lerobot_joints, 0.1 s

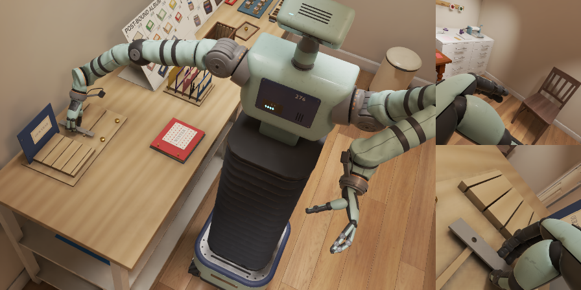R joints 5 78 -70 33 8 59 52, 207 -734 28, 5 0 -100, 100 6 5, 16, tips 13 25 104, 20 54 105, 6 54 105. L joints -20 145 32 126 -145 48 -8, 498 205 498, 68 -58 -44, -61 -78 9, 81, tips 13 10 103, 18 -89 104, 3 -89 105. Torso joints 341. Base. Camera 1059 99 1322, -62 -18 -76, -41 90 11
{"right_j1.pos": 4.9, "right_j2.pos": 78.2, "right_j3.pos": -70.5, "right_j4.pos": 33.3, "right_j5.pos": 7.8, "right_j6.pos": 59.3, "right_j7.pos": 52.3, "right_grip.pos": 20, "right_thumb_x.pos": 13.1, "right_thumb_y.pos": 25.2, "right_thumb_z.pos": 104.1, "right_index_x.pos": 20.0, "right_index_y.pos": 53.7, "right_index_z.pos": 105.4, "right_middle_x.pos": 5.7, "right_middle_y.pos": 53.8, "right_middle_z.pos": 105.0, "left_j1.pos": -20.1, "left_j2.pos": 144.9, "left_j3.pos": 32.3, "left_j4.pos": 126.2, "left_j5.pos": -144.6, "left_j6.pos": 47.6, "left_j7.pos": -7.6, "left_grip.pos": 100, "left_thumb_x.pos": 12.7, "left_thumb_y.pos": 10.3, "left_thumb_z.pos": 103.3, "left_index_x.pos": 17.8, "left_index_y.pos": -89.0, "left_index_z.pos": 104.3, "left_middle_x.pos": 3.4, "left_middle_y.pos": -89.5, "left_middle_z.pos": 105.3, "t1.pos": 341.0, "forward.pos": 0.0, "left.pos": 0.0, "turn_left.pos": 0.0}

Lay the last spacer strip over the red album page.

{"right_j1.pos": 2.9, "right_j2.pos": 83.3, "right_j3.pos": -69.1, "right_j4.pos": 40.7, "right_j5.pos": 9.9, "right_j6.pos": 56.6, "right_j7.pos": 52.4, "right_grip.pos": 2, "right_thumb_x.pos": 13.7, "right_thumb_y.pos": 33.2, "right_thumb_z.pos": 101.9, "right_index_x.pos": 19.1, "right_index_y.pos": 48.6, "right_index_z.pos": 104.1, "right_middle_x.pos": 4.7, "right_middle_y.pos": 49.6, "right_middle_z.pos": 103.9, "left_j1.pos": -20.1, "left_j2.pos": 144.8, "left_j3.pos": 32.2, "left_j4.pos": 126.2, "left_j5.pos": -144.6, "left_j6.pos": 47.6, "left_j7.pos": -7.6, "left_grip.pos": 100, "left_thumb_x.pos": 12.7, "left_thumb_y.pos": 10.2, "left_thumb_z.pos": 103.3, "left_index_x.pos": 17.8, "left_index_y.pos": -89.0, "left_index_z.pos": 104.3, "left_middle_x.pos": 3.4, "left_middle_y.pos": -89.4, "left_middle_z.pos": 105.3, "t1.pos": 341.1, "forward.pos": 0.0, "left.pos": 0.0, "turn_left.pos": 0.0}
